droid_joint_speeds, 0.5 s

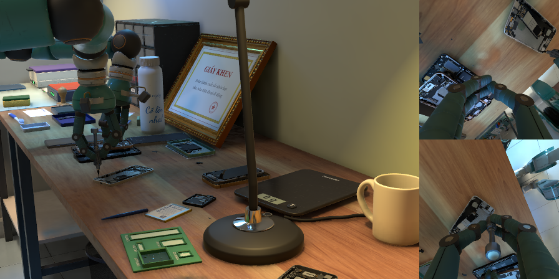R joints 115 51 -88 103 93 -77 -77, 485 -70 65, 0 0 -100, -90 44 -1, 4, tips 0 -11 145, 12 10 146, -12 11 146. L joints 100 38 -64 66 -84 96 -89, 552 70 52, -28 -13 -95, -70 -65 30, 0, tips 0 5 145, 12 -3 147, -12 -5 146. Torso joints 383. Base. Camera 172 -1256 391, 43 87 -25, 90 -45 -2

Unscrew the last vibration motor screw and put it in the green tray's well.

[0.01, 0.01, 0.01, 0.01, 0.01, -0.01, 0.00, 1.00, 0.000, 0.000, 0.000, 0.000, 0.000, 0.000, 0.000, 0.000, 0.000, 0.00, 0.00, 0.00, 0.01, 0.00, 0.00, 0.00, 1.00, 0.000, 0.000, 0.000, 0.000, 0.000, 0.000, 0.000, 0.000, 0.000, 0.000, 0.000, 0.000, 0.000]
